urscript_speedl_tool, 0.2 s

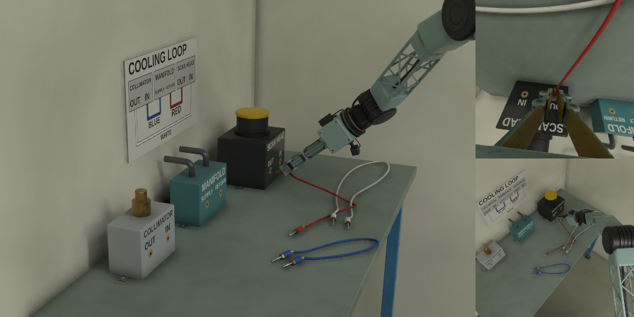R 164 715 2062, -70 65 30, -40 0 -92, 13. Base. Camera 787, 0 32 95, 100 -1 0

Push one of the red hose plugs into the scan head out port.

speedl(in_tool([-0.026, 0.002, 0.033, 0.00, 0.00, 0.00]), a=5)
rq_move(254)
set_base([0.000, 0.000, 0.00])
